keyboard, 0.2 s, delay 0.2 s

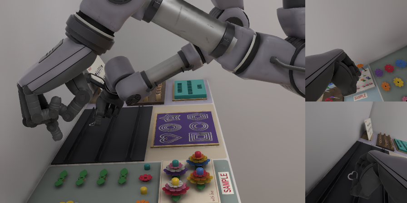R -202 453 1258, -41 91 -7, -2 6 100, 12, tips 15 27 108, 22 64 110, 5 44 68, -12 41 60, -27 38 54. L -149 217 575, 0 100 0, 99 0 12, 0, tips 21 -44 80, 20 -47 125, 5 -44 74, -11 -40 66, -27 -37 59. Base. Camera 500, -2 30 95, 100 7 0

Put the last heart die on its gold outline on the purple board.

R> d54 f1 s8 q7 j1 x12 middle 0 0 -1 ring 0 1 -1 little 0 1 -1
